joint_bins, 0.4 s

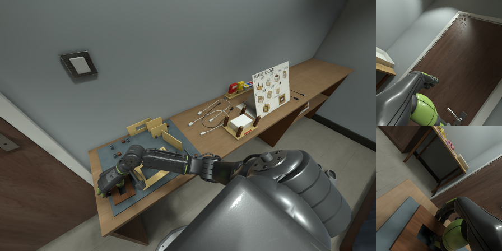R joints 29 13 -46 92 52 -62 -46, 446 58 31, 22 13 -97, 7 99 15, 24, tips 15 28 124, 24 67 125, 6 67 125, -10 40 64, -21 39 57. L joints -48 11 74 143 108 -25 32, 255 438 387, 90 -44 0, -42 -85 -33, 96, tips 15 12 123, 21 -106 124, 4 -106 125, -13 -107 122, -28 -104 102. Torso joints 421. Base. Head -40 45. Camera 82 -51 632, 54 -45 -71, -64 -77 0

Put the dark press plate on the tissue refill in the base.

130 129 129 132 128 124 132 25 128 129 129 128 126 128 128 126 128 128 128 125 128 128 126 128 128 128 128 128 128 128 255 128 128 128 128 128 128 128 128 128 128 128 128 128 128 128 128 128 128 128 128 128
